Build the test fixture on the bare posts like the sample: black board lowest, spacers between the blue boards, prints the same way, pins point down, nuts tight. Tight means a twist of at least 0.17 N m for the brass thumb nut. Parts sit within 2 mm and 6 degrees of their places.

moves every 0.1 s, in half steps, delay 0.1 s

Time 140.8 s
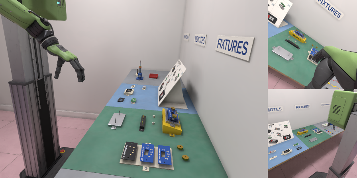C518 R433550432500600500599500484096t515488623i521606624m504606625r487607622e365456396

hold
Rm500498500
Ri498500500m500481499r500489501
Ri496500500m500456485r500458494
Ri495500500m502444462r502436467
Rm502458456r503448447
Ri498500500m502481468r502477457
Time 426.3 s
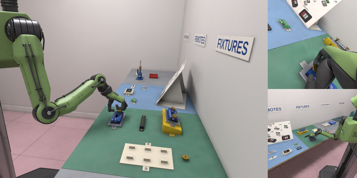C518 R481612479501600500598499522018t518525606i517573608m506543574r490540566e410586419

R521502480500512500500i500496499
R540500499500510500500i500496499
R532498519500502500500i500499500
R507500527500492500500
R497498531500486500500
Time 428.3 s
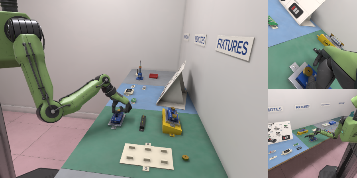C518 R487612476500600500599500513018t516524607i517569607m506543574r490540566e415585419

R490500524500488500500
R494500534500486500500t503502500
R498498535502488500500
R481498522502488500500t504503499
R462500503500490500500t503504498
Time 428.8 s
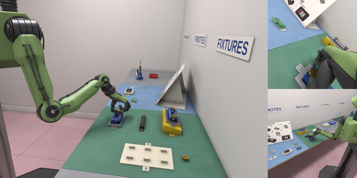C518 R484612482500600500597500522019t517522608i517570608m506543574r490540566e412586424

R469502483500498500500t501502499
R493498473500508500500t499500500
R505500469500514500500t498499500
R504502467500514502500
R521502480500512500500t499499500i500496499
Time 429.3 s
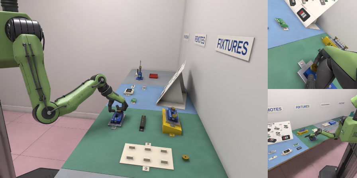C518 R481612478501600500598499521018t518525606i517573608m506543574r490540566e410586419

R540498499500510500500t499500500i500498499
R532498519500502500500t500503499i500498499m500500499r500500499
R507500527500492500500t500500501i500500501m500500501r500500501
R496500533500486500500t502501500
R498498535500486500500t505500500m500500501r500500501
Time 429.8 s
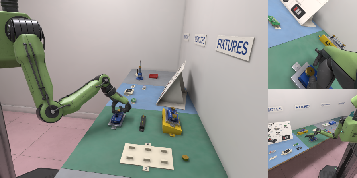C518 R485612479500600500598500518017t513524607i517569608m506543574r490540566e413586422

R483500521500488500500
R464502500500492500500t503502499i500500499
R468500481500500500500
R491498473500508500500t499501500
R505500469500512500500i500499500
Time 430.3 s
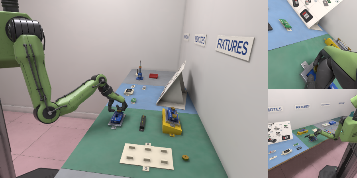C518 R480612480500600500597500524018t519524606i517572608m506543575r490540567e410586420

R504502467500514500500i500496499
R521500480500512500500i500495499
R540500499500510500500
R532500519500502500500
R507500527500492500500i500501500
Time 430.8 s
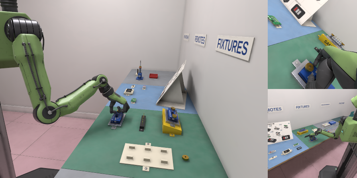C518 R486612476500600500599500514017t517524606i517568607m506543575r490540567e414585420

R497498531500486500500
R500498533500486500500
R481498522500488500500t504502499
R462500505500490500500t503503498
R471502483500500500500
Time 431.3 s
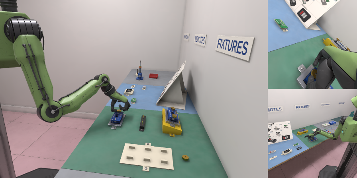C518 R483612482500600499597500525017t517524607i517570608m506543575r490540567e410587423

R493498473502510500500t499500500
R503500469500514500500
R503502469500512500500
R521500480500512500500i500496499
R540500497500510500500i500496499
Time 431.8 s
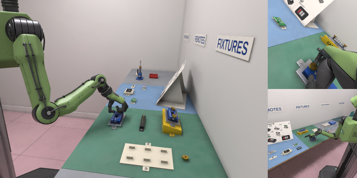C518 R481612476500600500598500518017t517525606i517571608m506543575r490540567e411585417

R531500517500502500500i500498500
R507500527500492500500i500500501
R498498533500486500500t502501500i500501500
R498498533500486500500i500501500
R481500522500488500500t505502499
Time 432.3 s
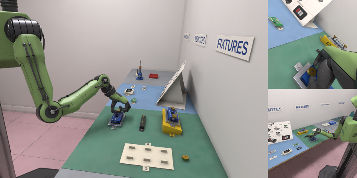C518 R485612480500600500598500521019t514522607i517570608m506543575r490540567e413586423

R464500502500490500500
R471500483500500500500
R493498473500510500500t499500500
R503500469500514500500
R502502467500512500500i500496499
